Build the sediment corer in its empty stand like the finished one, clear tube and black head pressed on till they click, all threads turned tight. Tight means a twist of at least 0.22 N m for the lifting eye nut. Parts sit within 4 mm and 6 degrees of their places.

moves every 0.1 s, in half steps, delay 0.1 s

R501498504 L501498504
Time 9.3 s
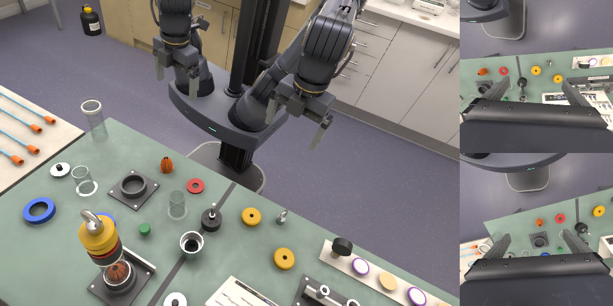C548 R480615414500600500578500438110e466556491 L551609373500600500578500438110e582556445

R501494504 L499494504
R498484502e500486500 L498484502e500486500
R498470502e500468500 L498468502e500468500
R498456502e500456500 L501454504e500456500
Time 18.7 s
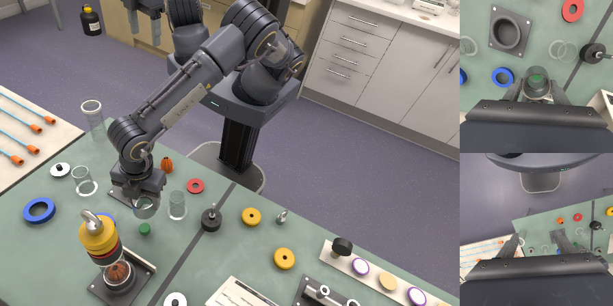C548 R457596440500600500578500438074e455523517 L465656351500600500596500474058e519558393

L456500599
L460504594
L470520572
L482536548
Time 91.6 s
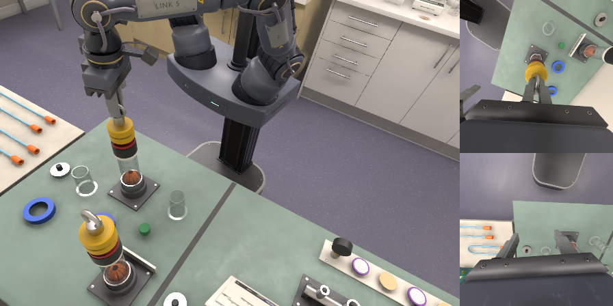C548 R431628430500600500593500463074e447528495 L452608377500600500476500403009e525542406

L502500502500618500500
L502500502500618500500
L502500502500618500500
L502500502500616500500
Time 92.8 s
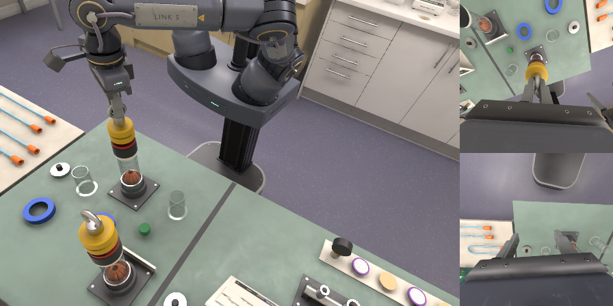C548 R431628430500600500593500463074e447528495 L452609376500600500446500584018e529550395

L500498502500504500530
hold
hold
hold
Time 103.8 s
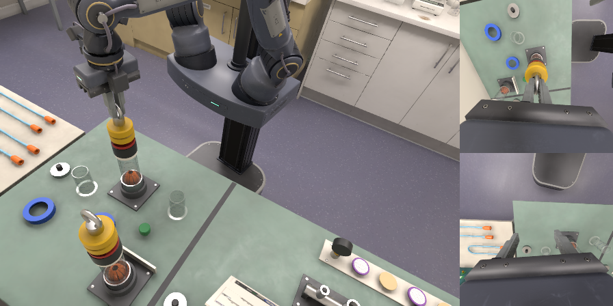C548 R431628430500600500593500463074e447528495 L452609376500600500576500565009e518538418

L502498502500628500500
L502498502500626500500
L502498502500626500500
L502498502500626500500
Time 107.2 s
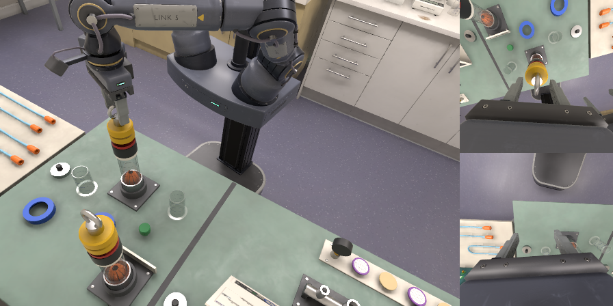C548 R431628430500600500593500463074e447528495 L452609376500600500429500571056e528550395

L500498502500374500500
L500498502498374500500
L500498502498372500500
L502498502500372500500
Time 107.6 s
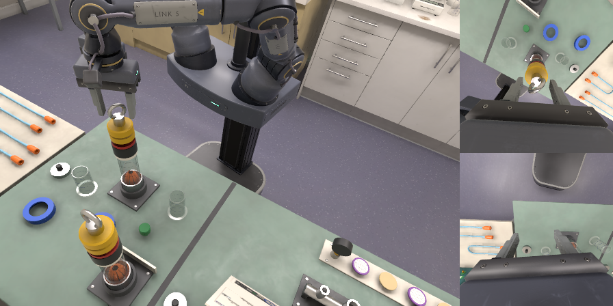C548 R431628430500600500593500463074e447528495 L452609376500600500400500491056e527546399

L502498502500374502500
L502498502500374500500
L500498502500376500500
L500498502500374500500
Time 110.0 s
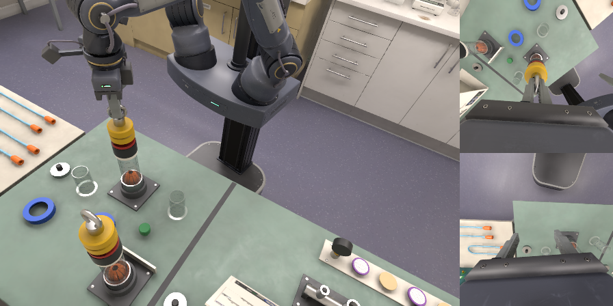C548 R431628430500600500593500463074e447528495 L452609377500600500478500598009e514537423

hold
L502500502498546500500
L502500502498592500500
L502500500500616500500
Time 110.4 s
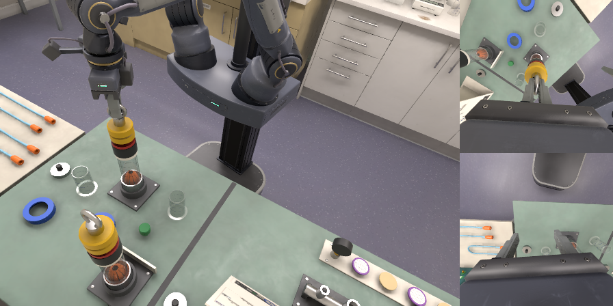C548 R431628430500600500593500463074e447528495 L452609377500600500499500600009e514537423

L502500500500620500500
L502500500500620500500
L502500502500620500500
L502500500500618500500
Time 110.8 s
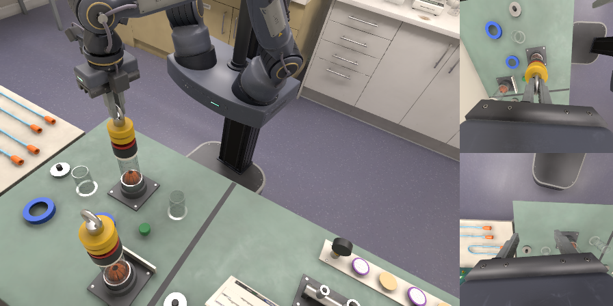C548 R431628430500600500593500463074e447528495 L452609377500600500574500568009e518538418

L502500502500618500500
L502500500500618500500
L502500502500618500500
L502500500500618500500
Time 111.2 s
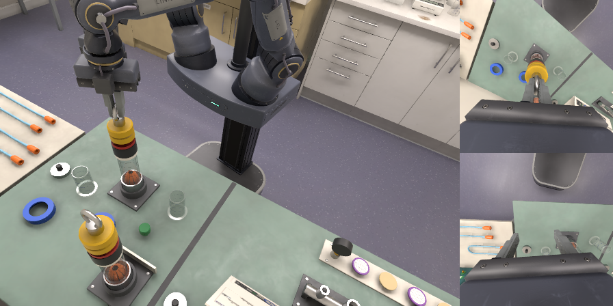C548 R431628430500600500593500463074e447528495 L452609377500600500600500491009e520539414

L502500502500618500500e511514472
L502504500500618500500
L502510502500620500500
L502516502500618500500
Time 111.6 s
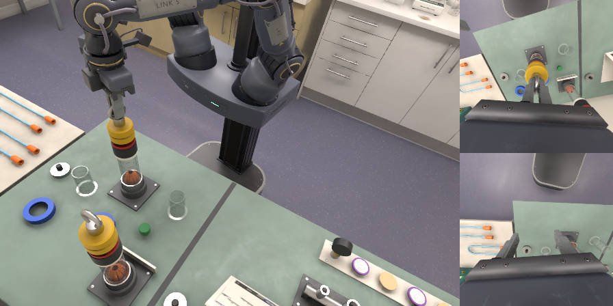C548 R431628430500600500593500463074e447529495 L452609377500600500559500419009e523541409

L502522502500620498500
L502528500500618498500
L502532500500616498500
L502534500500596498500
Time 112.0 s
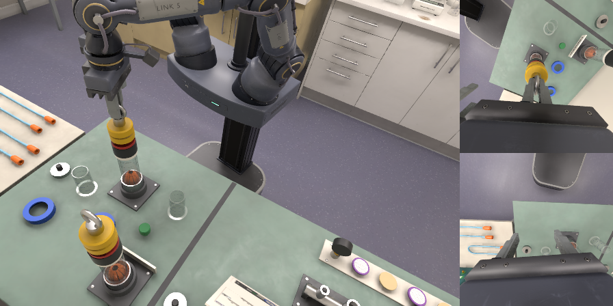C548 R431628430500600500593500463074e447528495 L452610377499600499479499402009e525543405

L502530500500572498500
L502530500500562498500
L502530500500560498500
L502530500500560498500
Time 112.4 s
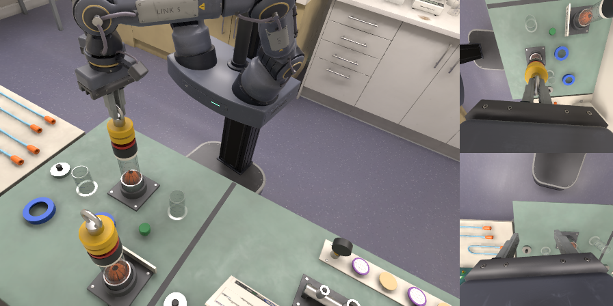C548 R431628430500600500593500463074e447529495 L452610377499600500433499426009e526544402

L502530500500558498500
L502530502500544498500
L502530502500530498500
L500500500500498500500
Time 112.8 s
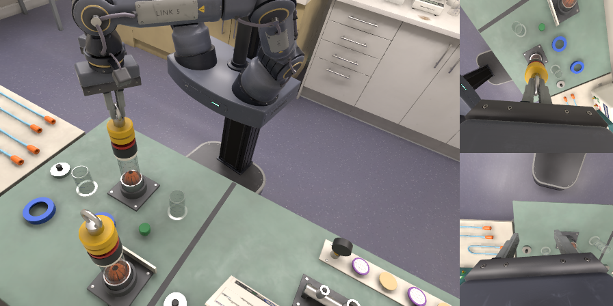C548 R431628430500600500593500463074e447529495 L452610377499600499412499453009e527546401

hold
hold
hold
hold
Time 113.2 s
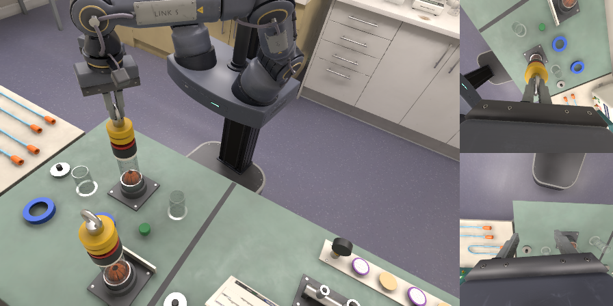C548 R431628430500600500593500463074e447529495 L452610376500600500413500451009e526546401

hold
L502500500500500500523
hold
L502500502
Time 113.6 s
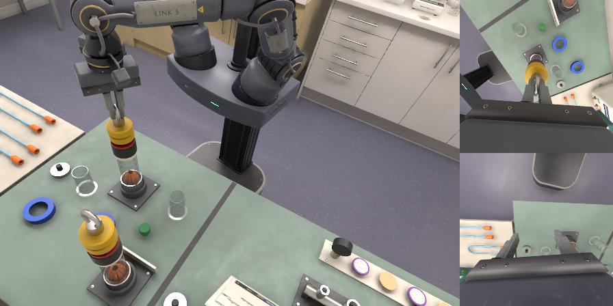C548 R431628430500600500593500463074e447528495 L452610376500600500413500451009e526546401

hold
hold
hold
hold
hold
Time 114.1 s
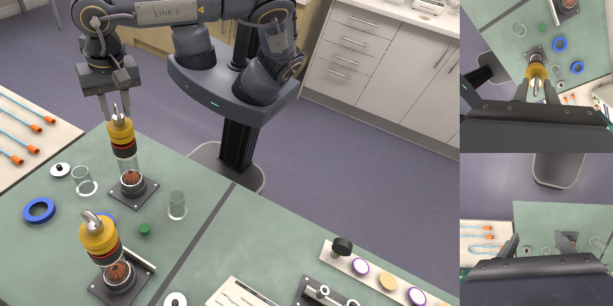C548 R431628430500600500593500463074e447528495 L452610376500600500413500451032e527545401

L500484502
L502466502
L513440506
L530426509
R502500502 L559430514
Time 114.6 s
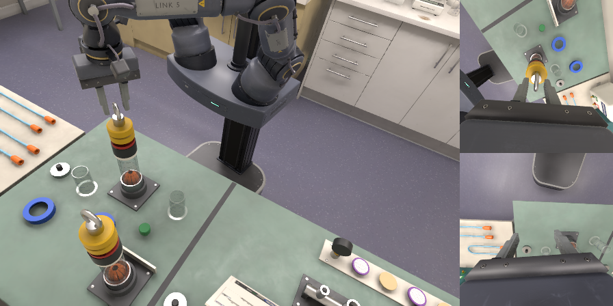C548 R431628430500600500593500463074e447528495 L453604377500600500413500451032e527544402

L589444519
L605456522
L606460524
L595466522500500500500
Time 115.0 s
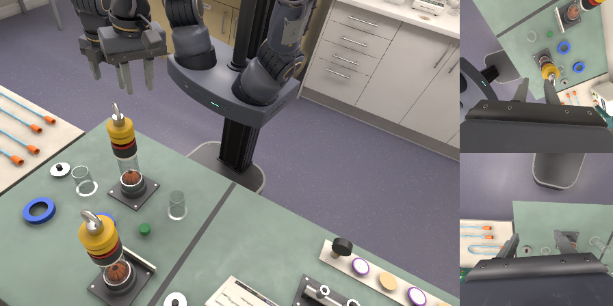C548 R431628430500600500593500463074e447528495 L468592380499600499413499451032e542536407

L578472519
L555480513
L534488508
L515494505
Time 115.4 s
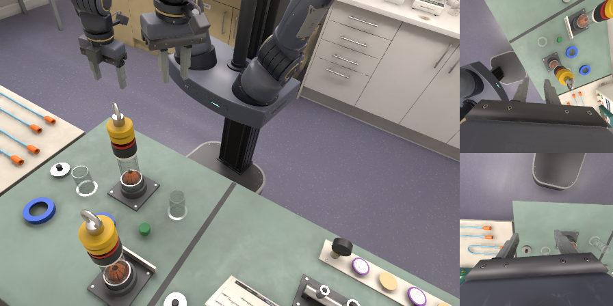C548 R431628430500600500593500463074e447529495 L485586383499600499413499451032e557530415

hold
hold
hold
hold
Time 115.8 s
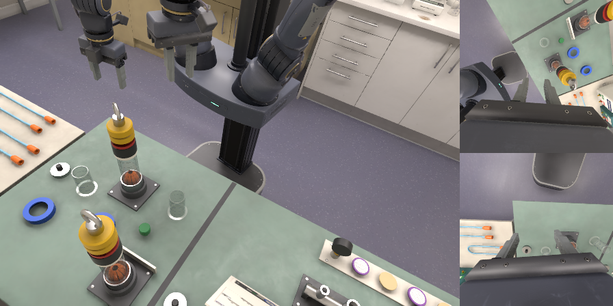C548 R431628430500600500593500463074e447529495 L486585384499600500413499451032e558530416

hold
hold
hold
hold
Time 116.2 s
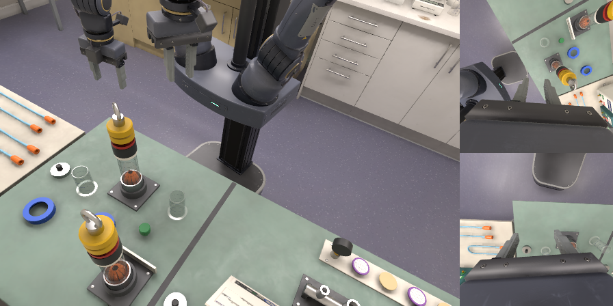C548 R431628430500600500593500463074e447529495 L486585384499600500413499451032e558530416

hold
hold
hold
hold
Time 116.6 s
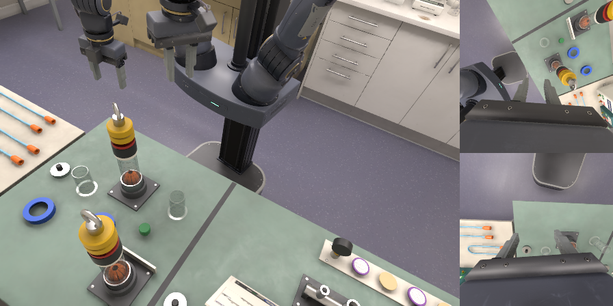C548 R431628430500600500593500463074e447529495 L486585384499600500413499451032e558530416

done
